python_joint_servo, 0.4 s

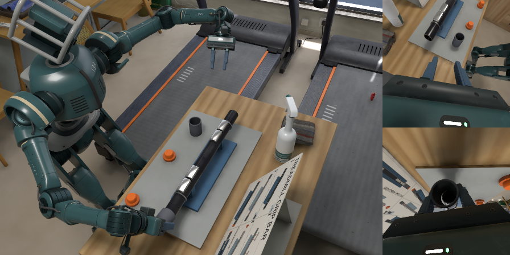R joints 59 33 -22 63 -107 98 95, 605 -275 98, 19 55 -81, -97 -5 -25, 51. L joints 98 74 -84 78 -50 87 -67, 483 382 218, 18 -67 -72, -97 -25 -1, 40. Torso joints 354. Base. Camera 998 -666 1082, -38 58 -72, 87 48 -7
right.servo_j([1.024, 0.571, -0.390, 1.101, -1.862, 1.714, 1.658])
right.gripper.move(0.051)
left.servo_j([1.716, 1.293, -1.473, 1.361, -0.865, 1.521, -1.175])
left.gripper.move(0.040)
torso.move(0.354)
base.move(0.000, 0.000, 0.000)

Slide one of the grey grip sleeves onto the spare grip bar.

right.servo_j([0.985, 0.545, -0.332, 1.087, -1.852, 1.705, 1.640])
right.gripper.move(0.040)
left.servo_j([1.714, 1.294, -1.474, 1.360, -0.864, 1.520, -1.178])
